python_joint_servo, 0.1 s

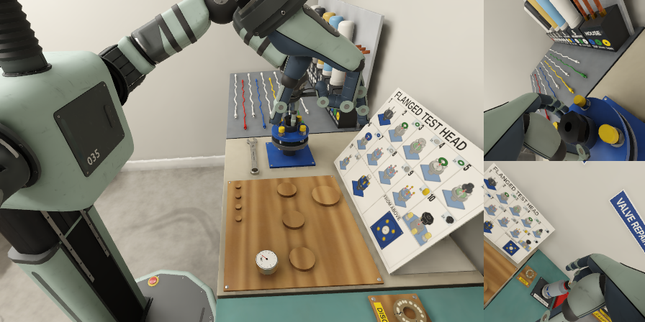R joints 150 21 65 95 71 -20 -18, 508 -105 427, -1 0 -100, 100 1 -1, 61, tips 13 -11 103, 13 89 104, 5 37 62, -9 34 56. L joints 122 23 15 84 66 -16 52, 501 438 142, 0 0 -100, 14 -99 0, 57, tips 13 -4 105, 20 -74 105, 5 -74 105, -8 -34 56. Torso joints 738. Base. Camera 464 -390 573, -14 79 -59, 99 13 -6
right.servo_j([2.613, 0.369, 1.126, 1.656, 1.246, -0.346, -0.316])
right.gripper.move(0.061)
right.move_thumb(0.013, -0.011, 0.103)
right.move_index(0.013, 0.089, 0.104)
right.move_middle(0.005, 0.037, 0.062)
right.move_ring(-0.009, 0.034, 0.056)
left.servo_j([2.136, 0.396, 0.270, 1.462, 1.158, -0.275, 0.913])
left.gripper.move(0.057)
left.move_thumb(0.013, -0.004, 0.105)
left.move_index(0.020, -0.074, 0.105)
left.move_middle(0.005, -0.074, 0.105)
left.move_ring(-0.008, -0.034, 0.056)
torso.move(0.738)
base.move(0.000, 0.000, 0.000)

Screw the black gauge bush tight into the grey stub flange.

right.servo_j([2.612, 0.369, 1.125, 1.654, 1.245, -0.346, -0.317])
right.move_index(0.013, 0.088, 0.104)
right.move_ring(-0.008, 0.034, 0.056)
left.servo_j([2.135, 0.396, 0.269, 1.460, 1.156, -0.275, 0.910])
left.gripper.move(0.047)
left.move_thumb(0.012, -0.009, 0.105)
left.move_index(0.020, -0.068, 0.105)
left.move_middle(0.005, -0.069, 0.105)
left.move_ring(-0.008, -0.034, 0.055)
